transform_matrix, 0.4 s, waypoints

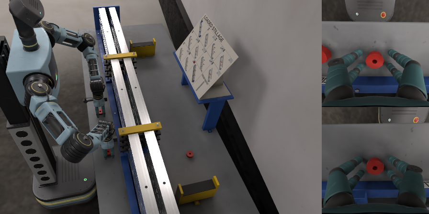R 319 -252 18, 0 0 -100, -1 100 0, 54, tips 19 -35 131, 19 35 131, -19 35 131, -19 -35 131. L 306 51 17, 0 0 -100, -2 100 0, 53, tips 18 35 131, 19 -35 131, -19 -35 131, -19 35 131. Base. Camera 306 -1061 1265, 23 64 -74, 96 -25 8
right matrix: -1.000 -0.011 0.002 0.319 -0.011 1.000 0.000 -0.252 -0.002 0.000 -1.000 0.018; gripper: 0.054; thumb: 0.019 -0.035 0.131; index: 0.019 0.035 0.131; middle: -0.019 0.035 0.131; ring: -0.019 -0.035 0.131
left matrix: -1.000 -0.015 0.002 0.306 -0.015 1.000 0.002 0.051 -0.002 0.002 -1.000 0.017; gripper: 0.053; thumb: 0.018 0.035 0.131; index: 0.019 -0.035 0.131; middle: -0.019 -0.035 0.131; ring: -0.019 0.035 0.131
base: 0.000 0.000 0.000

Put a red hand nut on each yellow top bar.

right gripper: 0.038; thumb: 0.019 -0.027 0.131; index: 0.019 0.027 0.131; middle: -0.019 0.027 0.131; ring: -0.019 -0.027 0.131
left gripper: 0.037; thumb: 0.018 0.026 0.131; index: 0.019 -0.026 0.131; middle: -0.019 -0.026 0.131; ring: -0.019 0.027 0.131
